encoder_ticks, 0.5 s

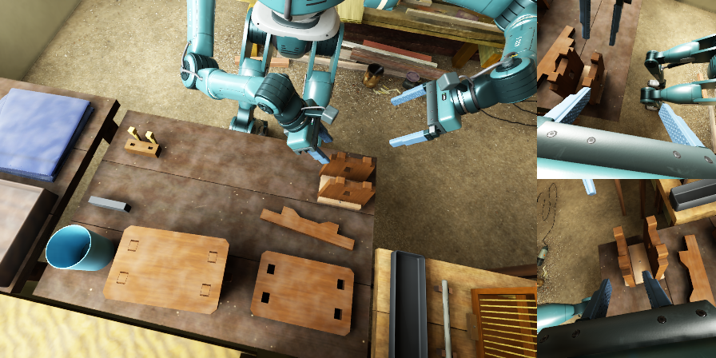R joints 50 -3 -48 88 -121 85 -25, 440 157 832, 0 65 -76, 100 0 -1, 50. L joints 9 83 -3 113 -58 82 -66, 356 306 879, 0 -64 -77, -100 0 1, 110. Torso joints 263. Base. Camera 792 72 1397, -40 -6 -92, -20 98 3
2618,2019,1504,3048,673,3015,1759,50,2145,2988,2014,3329,1384,2984,1292,110,263,0,0,2048

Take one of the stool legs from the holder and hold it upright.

2610,2011,1491,3028,663,2994,1749,40,2145,2987,2014,3329,1384,2984,1291,110,263,0,0,2048
